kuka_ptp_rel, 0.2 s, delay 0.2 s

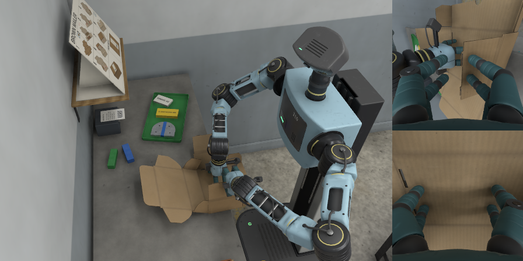R joints 48 25 -76 107 52 -95 -16, 369 -38 15, 0 0 -100, -2 100 0, 103, tips 19 -59 131, 19 60 132, -19 60 131, -19 -60 132. L joints 91 67 -109 132 105 -36 -38, 351 63 154, 1 -71 -71, -1 71 -71, 30, tips 19 24 131, 19 -23 131, -19 -23 131, -19 23 131. Torso joints 727. Base. Camera 624 830 1249, -13 -69 -72, -98 20 -1

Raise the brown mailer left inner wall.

R: PTP_REL {A1 -0.01, A2 0.10, A3 0.04, A4 0.01, A5 0.04, A6 0.07, A7 -0.09}
L: PTP_REL {A1 -2.82, A2 8.69, A3 0.30, A4 -0.52, A5 4.53, A6 -3.68, A7 -11.57}
L: GRIP(29.0)
L: SET_thumb({thumb_x -1.0, thumb_y -1.0, thumb_z 0.1})
L: SET_ring({ring_x 0.0, ring_y 1.8, ring_z -0.1})
